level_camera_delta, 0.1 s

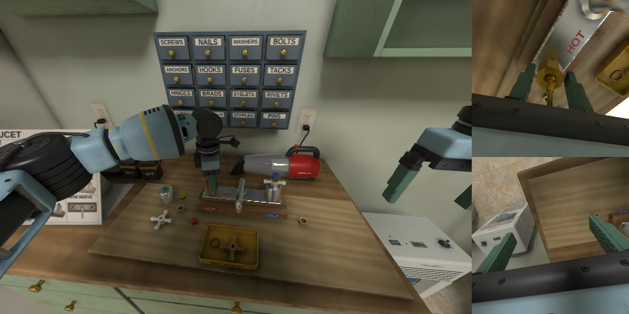R 340 210 195, 0 100 -1, -99 0 12, 110. L -80 355 398, -1 100 0, 21 0 -98, 45. Base. Head 7 32. Camera 454, 0 54 84, 100 0 0

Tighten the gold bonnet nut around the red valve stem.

R500500500500500500500 L500500500500512500500 B500500500
